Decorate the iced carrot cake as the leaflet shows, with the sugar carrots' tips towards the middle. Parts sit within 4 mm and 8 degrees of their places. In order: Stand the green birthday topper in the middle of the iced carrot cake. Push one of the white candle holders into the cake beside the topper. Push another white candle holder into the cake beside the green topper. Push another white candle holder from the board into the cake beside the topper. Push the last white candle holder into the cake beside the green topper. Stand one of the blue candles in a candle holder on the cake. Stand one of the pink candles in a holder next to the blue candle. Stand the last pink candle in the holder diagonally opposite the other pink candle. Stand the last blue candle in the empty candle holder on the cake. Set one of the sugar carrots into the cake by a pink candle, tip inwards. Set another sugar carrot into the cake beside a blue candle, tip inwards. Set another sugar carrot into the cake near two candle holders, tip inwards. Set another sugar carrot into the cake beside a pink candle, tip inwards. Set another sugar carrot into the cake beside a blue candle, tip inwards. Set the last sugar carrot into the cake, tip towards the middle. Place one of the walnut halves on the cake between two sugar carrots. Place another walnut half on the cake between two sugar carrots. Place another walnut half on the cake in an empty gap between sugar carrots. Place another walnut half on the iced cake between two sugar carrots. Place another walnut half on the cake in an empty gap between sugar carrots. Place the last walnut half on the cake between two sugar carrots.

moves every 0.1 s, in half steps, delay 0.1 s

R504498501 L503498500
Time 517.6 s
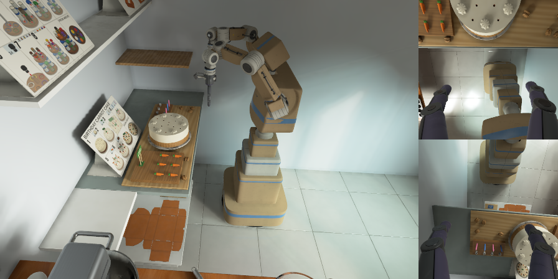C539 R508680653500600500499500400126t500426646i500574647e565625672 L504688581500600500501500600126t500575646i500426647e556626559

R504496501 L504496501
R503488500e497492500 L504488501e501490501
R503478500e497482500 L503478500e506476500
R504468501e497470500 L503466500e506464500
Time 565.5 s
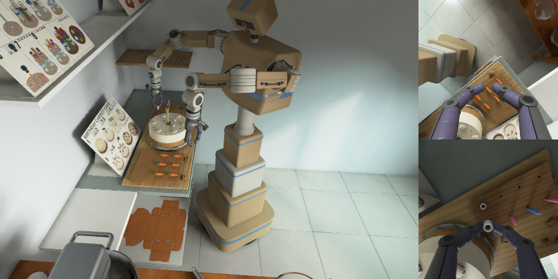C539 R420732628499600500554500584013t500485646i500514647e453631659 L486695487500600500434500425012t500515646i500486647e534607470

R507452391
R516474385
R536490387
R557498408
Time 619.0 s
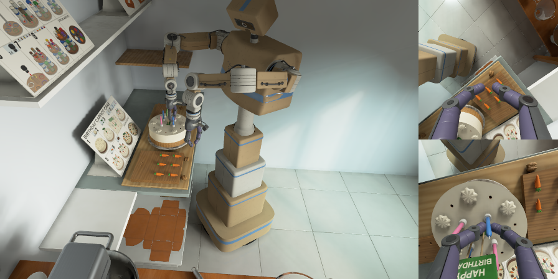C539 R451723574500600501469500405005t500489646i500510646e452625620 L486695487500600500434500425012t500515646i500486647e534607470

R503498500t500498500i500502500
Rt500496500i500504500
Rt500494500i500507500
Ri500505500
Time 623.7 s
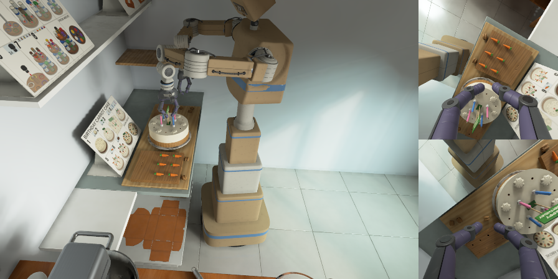C539 R467698617500600499432499427019t500482646i500517646e477616664 L453681526500600500409500459012t500515646i500486647e491600487

B502500413
B502500414
B502500413
B502500418
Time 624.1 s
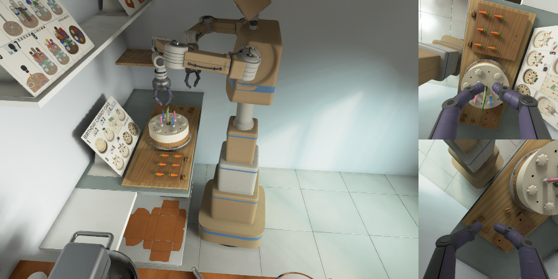C539 R479698639499600500416499446019t500482646i500517646e500616681 L443681554500600500401500483012t500515646i500486647e470600506

B502500420
B501500426
B501500429
B501500437
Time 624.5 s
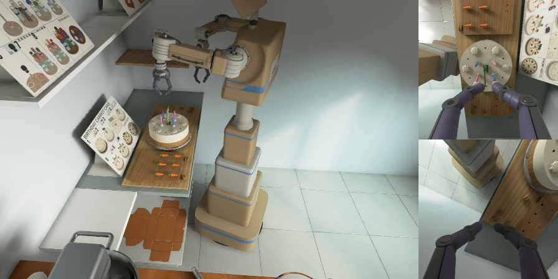C539 R493698655499600500406499466019t500482646i500517646e524616692 L439681580500600499400500506012t500515646i500486647e455600528

B501500442
B501500450
B501500458
B501500467
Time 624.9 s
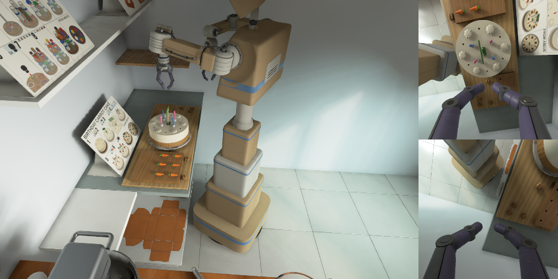C539 R506698664499600500402499481019t500482646i500517646e543616696 L441681599500600499402500521012t500515646i500486647e448600547

B501500476
B500500486
hold
hold
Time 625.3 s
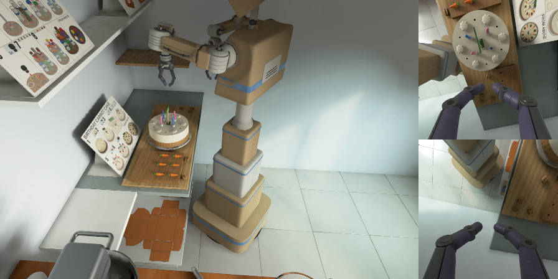C539 R511698667499600500401499487019t500482646i500517646e552616697 L442681606500600500404500527012t500515646i500486647e445600555

hold
hold
hold
hold
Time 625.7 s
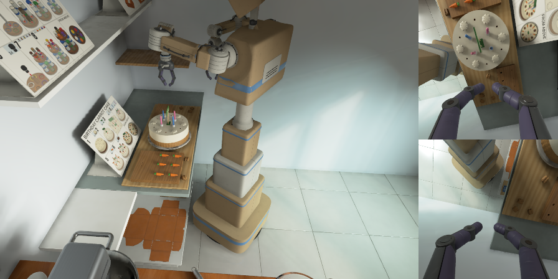C539 R511698667499600500401499487019t500482646i500517646e552616697 L442681606500600500404500527012t500515646i500486647e445600555

L502494486500504500500t500502500i500498500e498492493
L502496466500510500500t500507500i500493500e492482473
L500516436500522500500e483482445
L499542408500532500500e478488424
L500560387500538500500e477506411
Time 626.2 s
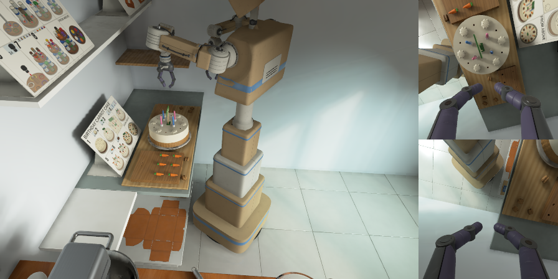C539 R511698667499600500401499487019t500482646i500517646e552616697 L442682600500600500406500535022t500520646i500482647e444597549

L500564378500540500500e478522401
L501564380500540500500
L500566378499542499500
L499564380499542499500
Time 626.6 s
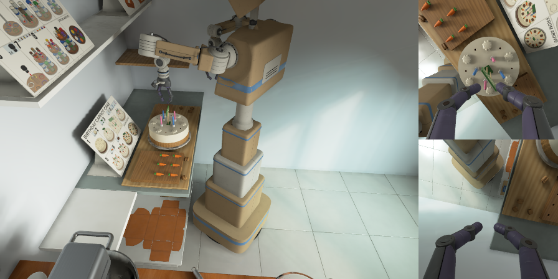C539 R511698667499600500401499487019t500482646i500517646e552616697 L441697573499600500422499562026t500521646i500479647e439602523

L500564381500542500500
L501564383500542500500e517552395
L501566380500542500500
L500564378500542500500
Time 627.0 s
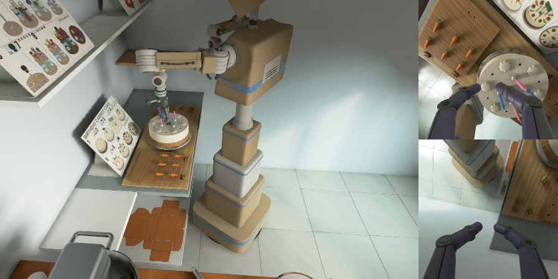C539 R511698667499600500401499487019t500482646i500517646e552616697 L440709552500600500441500580026t500521646i500479647e440609507

L500564378500542503500e545536410
L500564381500542503500e548532418
L500564381500542500500e546526431
L500564381500544500500e545522441
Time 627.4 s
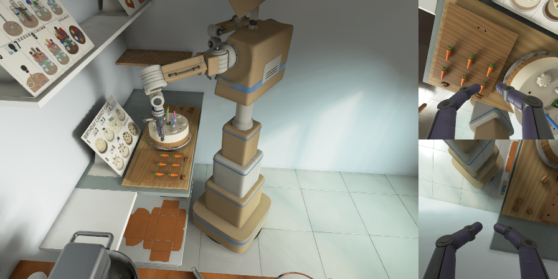C539 R511698667499600500401499487019t500482646i500517646e552616697 L439723527500600500466500594026t500521646i500479647e449617487

L500564381501544501500e537516455
L500558390500540503500e526514473
L499552405500534503500e517516485
L501546438500522503500
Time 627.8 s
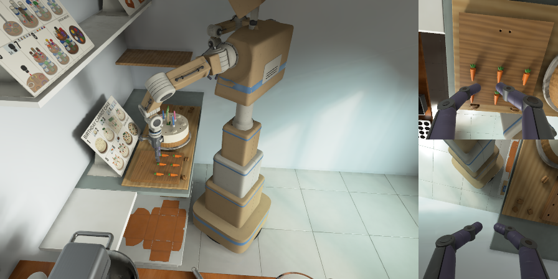C539 R511698667499600500401499487019t500482646i500517646e552616697 L438739500500600500499500600026t500521646i500479647e457622477

L504538470501512501500
L504520493
hold
L503498500499500501500
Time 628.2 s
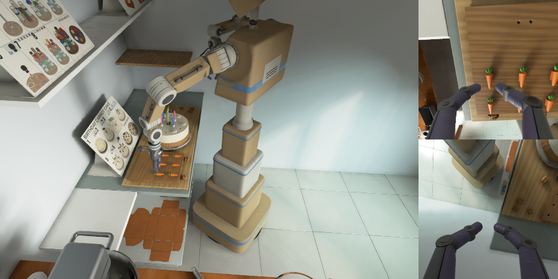C539 R511698667499600500401499487019t500482646i500517646e552616697 L438745494500600501507499600026t500522646i500479647e457624478

hold
hold
L504516504t500498499i500502499
L506534506t500499500i500501500
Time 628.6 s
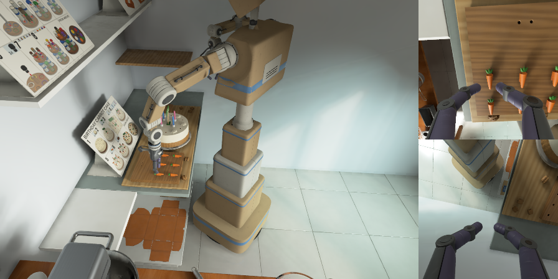C539 R511698667499600500401499487019t500482646i500517646e552616697 L438746494500600500507500600026t500522646i500479647e457625478

L507542504t500496499i500506498
L504536501t500498500i500502500
L504522501t500497499i500504499
Lt500501501i500499501
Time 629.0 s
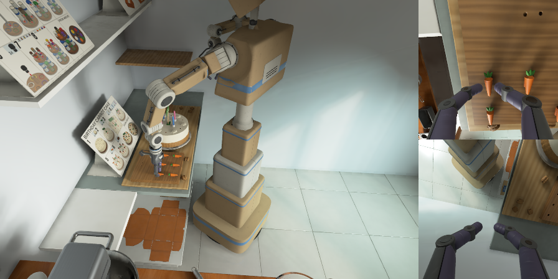C539 R511698667499600500401499487019t500482646i500517646e552616697 L439754494500600500507500600019t500518646i500483646e455630483

Lt500497499i500504499
Lt500496501i500503501
Li500504500
Lt500496501i500503501
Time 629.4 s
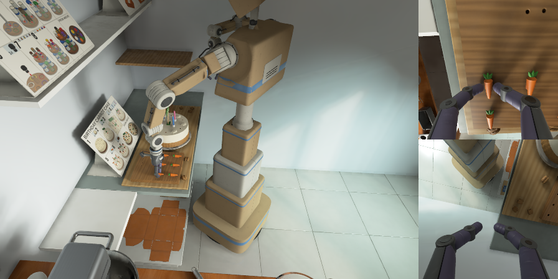C539 R511698667499600500401499487019t500482646i500517646e552616697 L439755494500600500507500600014t500516646i500485646e455631483

Lt500494500i500505500
Lt500497499i500503499
Lt500496498i500507497
hold
Lt500494498i500508497
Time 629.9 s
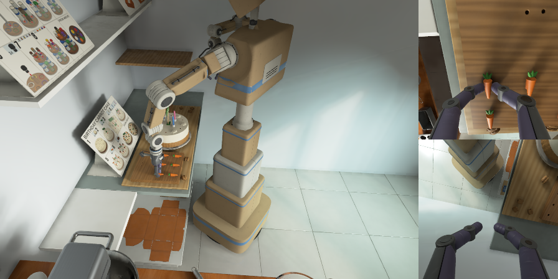C539 R511698667499600500401499487019t500482646i500517646e552616697 L439755494500600500507500600009t500513647i500487647e455631483

hold
hold
L503476500t500495498i500507498
L502454504500498500500i500506498
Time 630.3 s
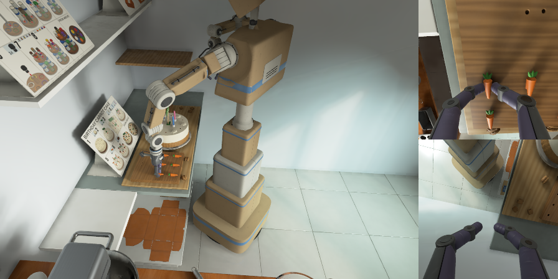C539 R511698667499600500401499487019t500482646i500517646e552616697 L439755494500600500507500600009t500513647i500487647e455630483

L495438526500494500500t500496498i500505498
L491432553500490500500t500497499
L484428584500484500500
L478424604500480500500i500505499
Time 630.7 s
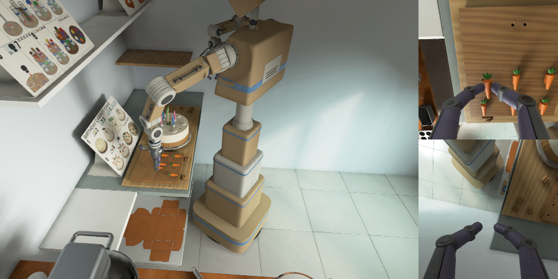C539 R511698667499600500401499487019t500482646i500517646e552616697 L438744499499600500503500600009t500513646i500487647e456625479

L476420615499478499500
L476420615499478499500i500504499
L477426617499476499500
L476432621500476497500
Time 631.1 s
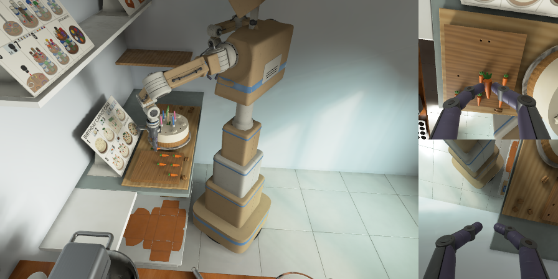C539 R511698667499600500401499487019t500482646i500517646e552616697 L433729521499600500488500599009t500513647i500487647e451621485

L475448628500476497500
L473466632500478500500e455498614
L472484634499478501500t500497499
L473494632499478501500
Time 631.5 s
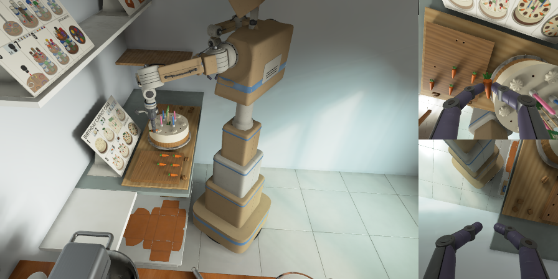C539 R511698667499600500401499487019t500482646i500517646e552616697 L427718547500600500472500596009t500513647i500487647e442621503

L479512615500478500500
L485528588500482500500
L493538551501488501500
L500538514
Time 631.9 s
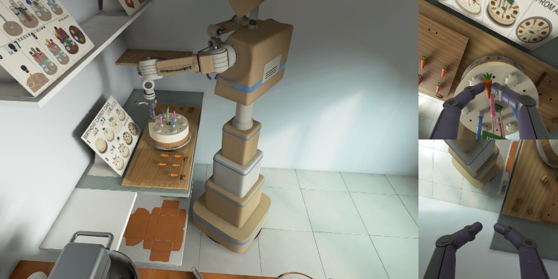C539 R511698667499600500401499487019t500482646i500517646e552616697 L422721571501600499457501590010t500513647i500487647e439624528

L501524496
hold
L503498500
hold
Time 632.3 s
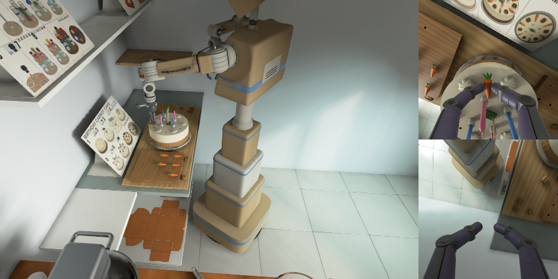C539 R511698667499600500401499487019t500482646i500517646e552616697 L421727573500600500456500590010t500513647i500487647e440628531

hold
L503496500500498500500
L504498498
L506502497500500500500
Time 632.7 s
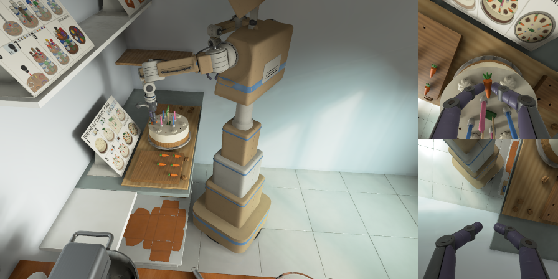C539 R511698667499600500401499487019t500482646i500517646e552616697 L421727573500600500455500589010t500513647i500487647e440628531

L506506497
L504508498
L504506498
L504506498
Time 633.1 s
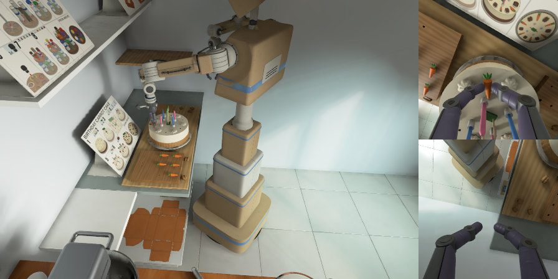C539 R511698667499600500401499487019t500482646i500517646e552616697 L422728573500600500455500589010t500513647i500487647e441629531

L503506500
L503508500
L503508500
L503508500
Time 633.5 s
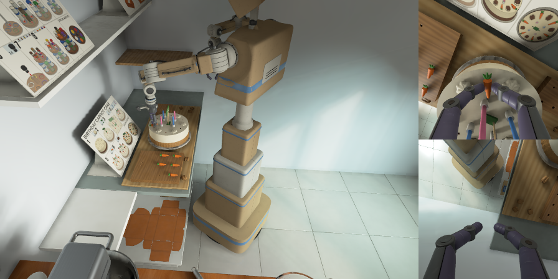C539 R511698667499600500401499487019t500482646i500517646e552616697 L422731572500600500455500589010t500513647i500487647e441630532

L504504498t500499499i500502499
Lt500501500i500501500
Lt500502500i500498500
Lt500504500i500496500
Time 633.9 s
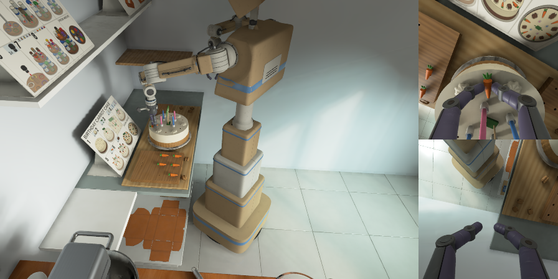C539 R511698667499600500401499487019t500482646i500517646e552616697 L422732572500600500455500589011t500514647i500486647e441631532

Lt500505500i500494500
Li500496500
hold
Lt500500499i500500499
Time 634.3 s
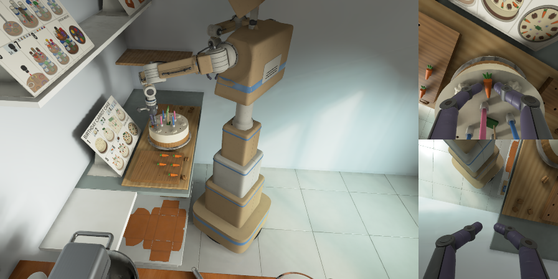C539 R511698667499600500401499487019t500482646i500517646e552616697 L422732572500600500455500589021t500519647i500481647e441631532

hold
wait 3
L503478500
L506460497500502500500t500503500i500497500
L512448481500510500500
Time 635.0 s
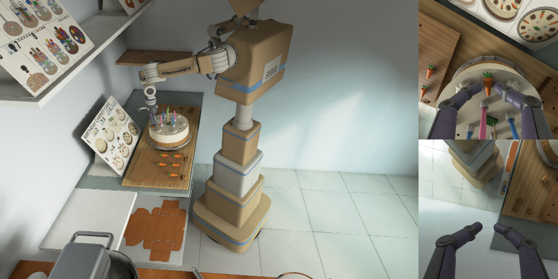C539 R511698667499600500401499487019t500482646i500517646e552616697 L422729572500600500456500590021t500519646i500482646e441630532

L523448461500518500500
L537464430500526500500
L550484401499530499500
L555506387499532499500
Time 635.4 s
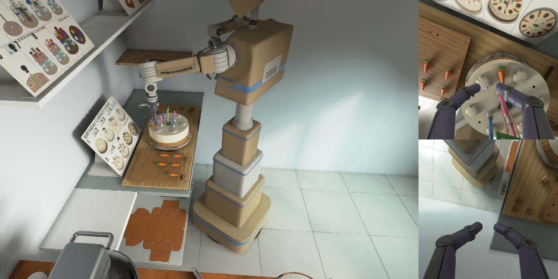C539 R511698667499600500401499487019t500482646i500517646e552616697 L428721559499600500471500596026t500522646i500479646e440624514

L555522390499534499500
L550548404500534500500
L543570420500532500500e521520451
L535582434499528499500
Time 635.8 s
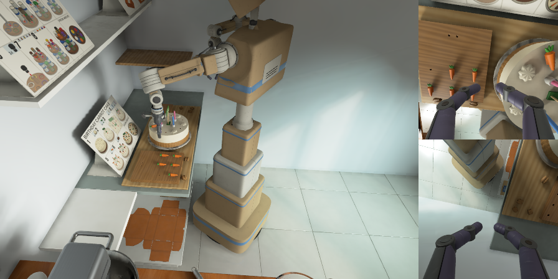C539 R511698667499600500401499487019t500482646i500517646e552616697 L438731539499600500494500600026t500522646i500479646e445626498

L527578448500524500500
L518560470500516500500
L508540486
L504520496
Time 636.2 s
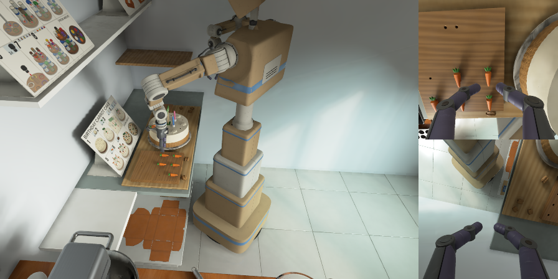C539 R511698667499600500401499487019t500482646i500517646e552616697 L441744532500600499507501600026t500522646i500479646e447631497

L504506498501500501500
L503496503
hold
hold
hold
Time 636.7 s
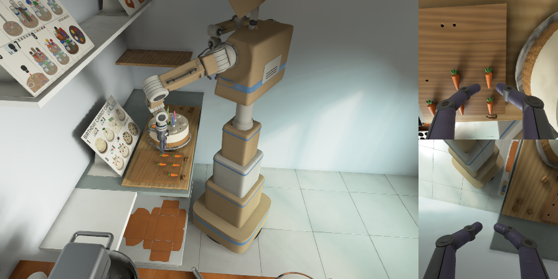C539 R511698667499600500401499487019t500482646i500517646e552616697 L441745532500600500507500600026t500522646i500479646e447632497

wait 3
L503516503t500498499i500503499
L503536503t500497499i500506498
L504544501t500499500i500501500
L503538500t500497500i500504499
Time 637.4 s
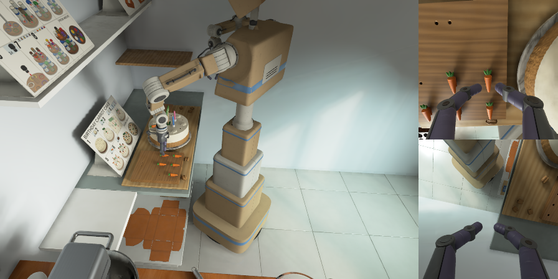C539 R511698667499600500401499487019t500482646i500517646e552616697 L441751532500600500507500600021t500520645i500482645e447634499

L503520500t500499501i500500501
L503506500t500499500i500502500
Lt500501500i500498501
Lt500497499i500503499
Lt500497501i500503501
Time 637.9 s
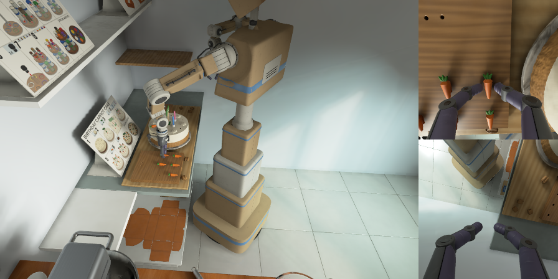C539 R511698667499600500401499487019t500482646i500517646e552616697 L441755532500600500507500600019t500518645i500483646e447638502

Lt500497501
Lt500497501i500503501
Lt500495500i500505500
Lt500495500i500505500
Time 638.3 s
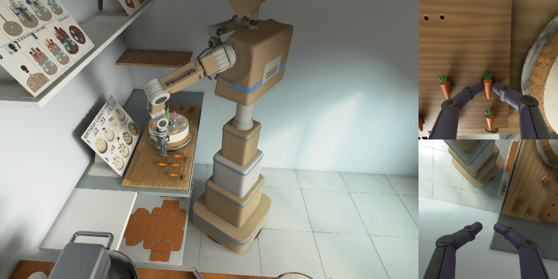C539 R511698667499600500401499487019t500482646i500517646e552616697 L441755532500600500507500600013t500515646i500486647e447638502

Lt500498499i500502499
Lt500496498i500507497
hold
Lt500495498i500508497
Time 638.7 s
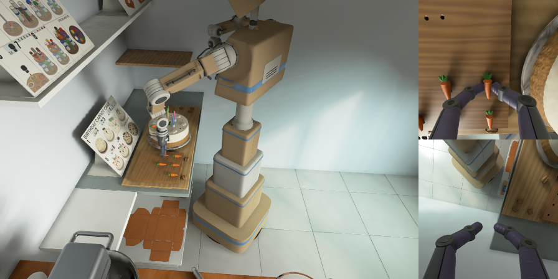C539 R511698667499600500401499487019t500482646i500517646e552616697 L441755532500600500507500600009t500513646i500487647e447638502

hold
hold
L503478500i500506498
L503456503t500496499i500505498
L499436513501504499500t500497499
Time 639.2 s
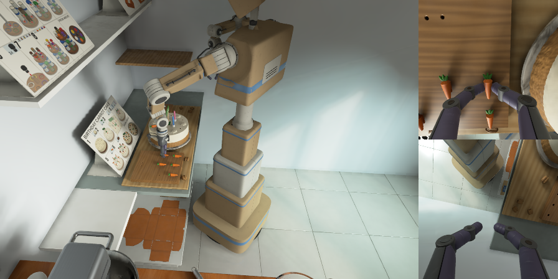C539 R511698667499600500401499487019t500482646i500517646e552616697 L441754532500600500507500600009t500513646i500487647e447637501

L496424524501512499500i500504499
L491410538499520499500
L486394553499526499500
L483390561499528499500t500498499e477446530
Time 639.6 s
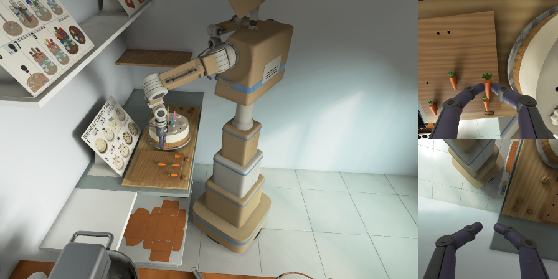C539 R511698667499600500401499487019t500482646i500517646e552616697 L439736538500600501516499599010t500513646i500487647e445627499

L480390564499532499500
L462408569499536499500
L444428576499540499500
L436458591499536499500
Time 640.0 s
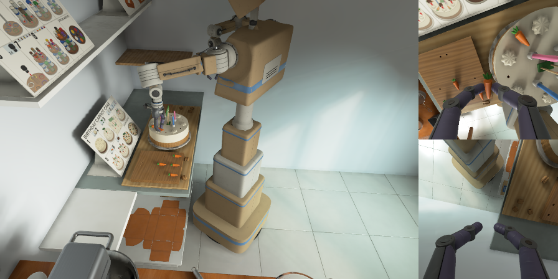C539 R511698667499600500401499487019t500482646i500517646e552616697 L434718549500600501536499593010t500513646i500487647e441619504

L442482602499530501500
L465494615499518501500
L487496623
L503498627
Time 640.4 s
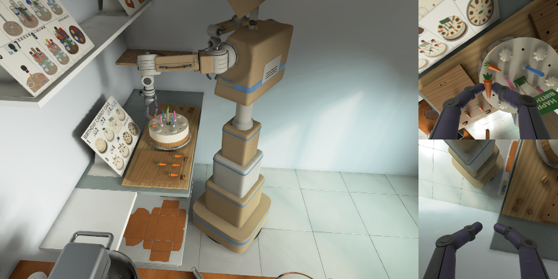C539 R511698667499600500401499487019t500482646i500517646e552616697 L422713570501600500555500584010t500513646i500487647e438617526

L507506620501500501500
L506536583
L505562544
L503564514
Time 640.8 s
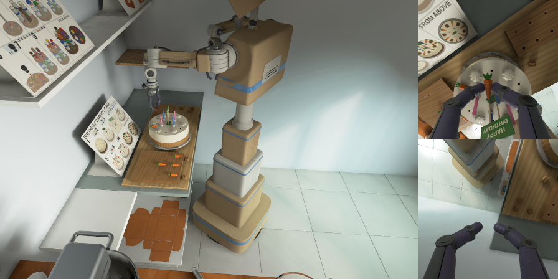C539 R511698667499600500401499487019t500482646i500517646e552616697 L423716593501600500555499583010t500514646i500487647e443621550

L500546500
L501524496
hold
hold
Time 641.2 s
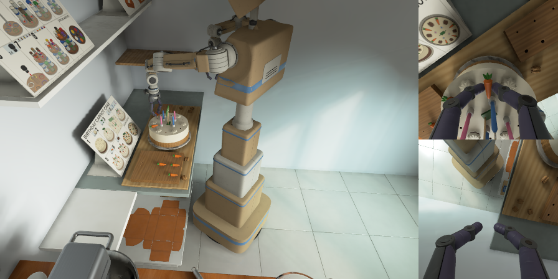C539 R511698667499600500401499487019t500482646i500517646e552616697 L423727596501600500555499583010t500513646i500487647e447628556

hold
hold
hold
L504496493
hold
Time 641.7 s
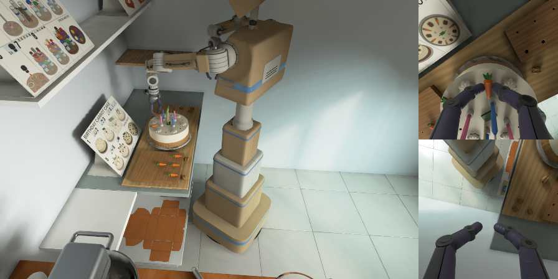C539 R511698667499600500401499487019t500482646i500517646e552616697 L423727596501600500555499583010t500514646i500487647e447628556

hold
hold
L506498497
L506502494499502501500
L507506493
